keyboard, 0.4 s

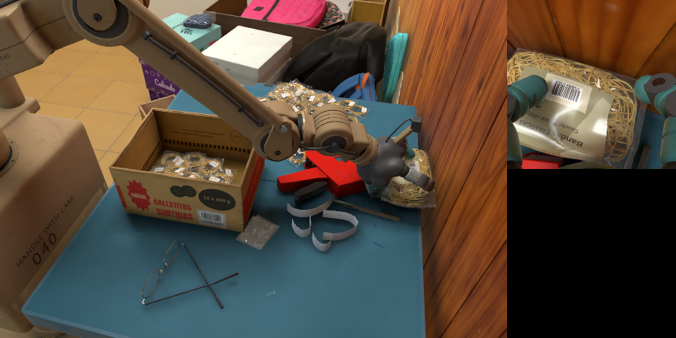R 302 572 587, 78 62 7, -23 39 -89, 85, tips 0 -53 119, 46 26 120, -46 27 120. Camera 630, -1 68 73, 100 2 0

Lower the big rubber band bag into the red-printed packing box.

> d1 f1 x12 thumb 0 7 0 index -6 -4 0 middle 5 -3 0
